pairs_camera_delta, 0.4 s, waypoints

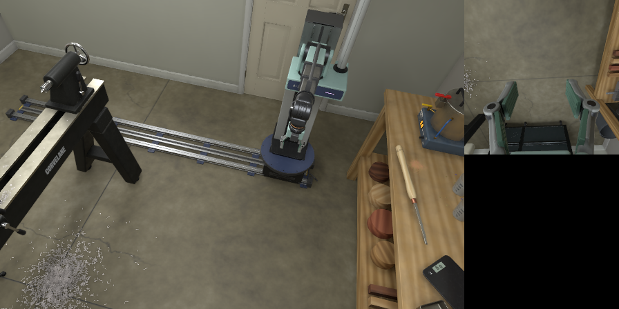R 264 -32 1491, -5 63 78, 96 24 -12, 67. Base. Camera 1381, 5 -63 -78

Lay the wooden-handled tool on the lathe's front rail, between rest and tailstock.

position x=+149 y=-4 z=+59 rotation rx=-2.8 ry=-2.5 rz=-1.8
